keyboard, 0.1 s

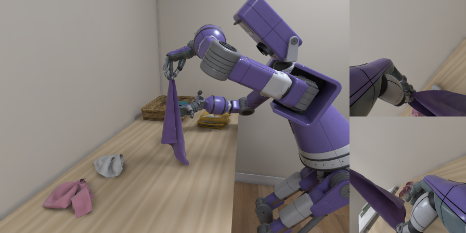R 43 366 1135, 7 17 -98, -100 -1 -7, 51, tips 15 14 125, 20 79 125, 4 79 125, -12 80 122. L -21 140 974, -34 91 -25, 91 24 -35, 0, tips 14 -42 125, 25 -47 125, 4 -48 125, -13 -47 122. Base. Camera 1333, -1 30 95, 100 3 0

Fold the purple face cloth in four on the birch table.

-
